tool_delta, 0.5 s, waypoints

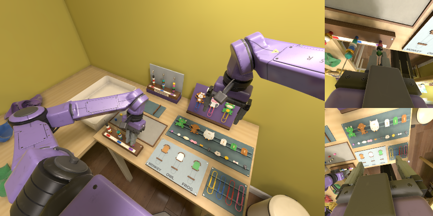R 199 366 312, 0 100 0, 85 0 -53, 94. L -145 583 329, -21 91 -37, 86 0 -51, 16. Base. Camera 652, 0 74 68, 100 0 0

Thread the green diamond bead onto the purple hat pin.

R500500500 L501500503500500500515 B500500500
